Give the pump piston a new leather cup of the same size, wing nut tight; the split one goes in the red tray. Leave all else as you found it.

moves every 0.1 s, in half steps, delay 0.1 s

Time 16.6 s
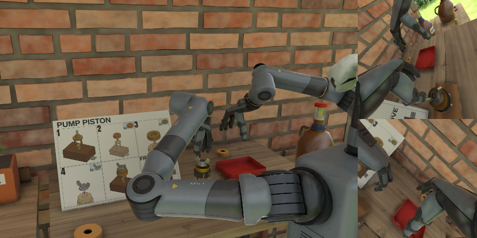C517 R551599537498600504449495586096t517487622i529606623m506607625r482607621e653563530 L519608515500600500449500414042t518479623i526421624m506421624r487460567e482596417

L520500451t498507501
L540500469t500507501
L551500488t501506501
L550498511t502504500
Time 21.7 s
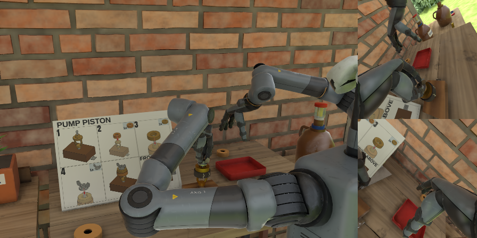C517 R551599537498600504449495586096t517487622i529606623m506607625r482607621e652563530 L520608504503600505449506414017t517469623i525436624m506436624r487460567e481595403

L500510500
hold
hold
Lt500496500i500502500m500501500r500500499
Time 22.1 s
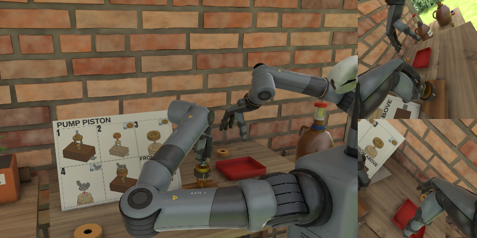C517 R551599537498600504449495586096t517487622i529606623m506607625r482607621e652563530 L520610504502600505449506414017t517470623i525436624m506437624r487460567e481596403

L500504500t501492498i500503499m500503499r500500497
Lt501491498i500504499m500504499
Lt501490497i500504499r500500497
Li500505499m500503499r500500497
Li500506499m500504499r500500497
Lr500500497
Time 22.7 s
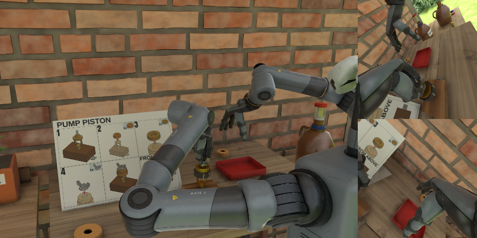C517 R551599537498600504449495586096t517487622i529606623m506607625r482607621e652563530 L520610504502600505449506414013t517467623i525437624m506438624r487460562e481596403

Lt501491498r500500497
hold
Lt501490497i500506498m500504499r500499498
L500502500
L500498500
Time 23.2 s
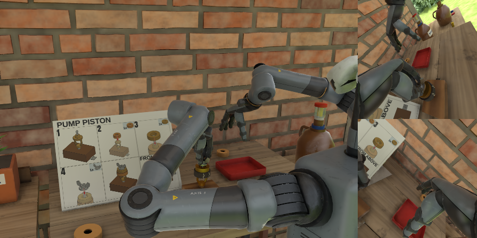C517 R551599537498600504449495586096t517487622i529606623m506607625r482607621e652563530 L520610504502600505449506414013t517467623i525437625m506439624r487459558e481596403

L500492500i499507498r500499499
L500488500
hold
hold
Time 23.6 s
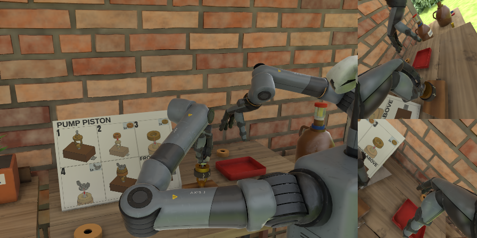C517 R551599537498600504449495586096t517487622i529606623m506607625r482607621e652563530 L520608504503600505449506414012t517467623i525438624m506438624r487458557e481596403

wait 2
Rr501492501
Rr503463497
Rr505438472
Rr504447451
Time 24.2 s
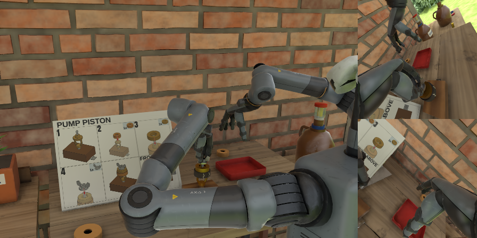C517 R551599537498600504449495586096t517487622i529606623m506607625r484581621e652563530 L520608504503600505449506414012t517467623i525438625m506438624r487458557e481595403

Rr501474456
Rr500494476
Rr500498492
Rr500500495
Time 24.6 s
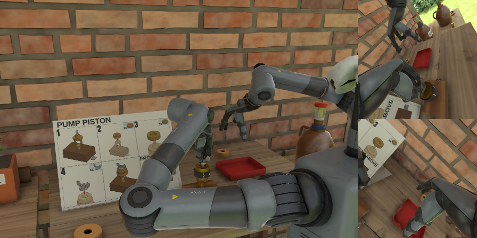C517 R551599537498600504449495586096t517487622i529606623m506607625r487540571e652563530 L520608504503600505449506414012t517467623i525438625m506438624r487458557e481595403

Rt500505502i499495501m500494500r500501496 L500494500
Rt500511502i499489501m500489500 L500486500m500505498r500499499
R489498488t500511502i499489501m500488500 L500476500
R467496466t500510500i499488500m500488500 L502468501
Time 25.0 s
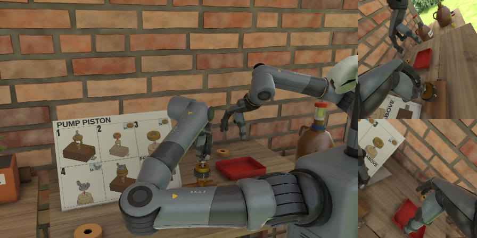C517 R551599537498600504449495586092t517492623i528600625m506601625r487540567e652563530 L520607504503600505449506414012t517467623i525438624m506439624r486458557e481595403

R445496445t500510500i499490500m500488500 L486470496
R431498430t500509500i500496500m500495500 L456482487
R425502422t500504500i500496500m500496500 L431490481
R425506422t500499500i500500499m500499500 L414492477
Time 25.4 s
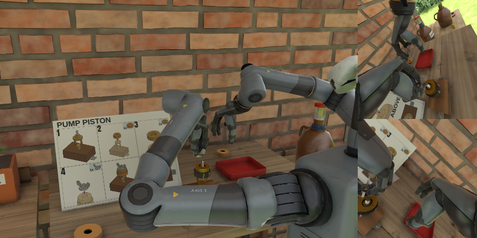C517 R538598524498600504449496586065t517506624i527587625m506587625r487540567e639561529 L514601503503600505449506414012t517467623i525438624m506439624r486457556e481593403

R427512425t500503500i500497500m500497500r500500499 L407492474
R430522428t500501500i500499500m500499500r500501500 L406492476498500499500
R445532442t500502500i500497501m500498500r500501500 L416494478e502490479
R467540466t500508500i500495500m500495499r500500498 L433496482
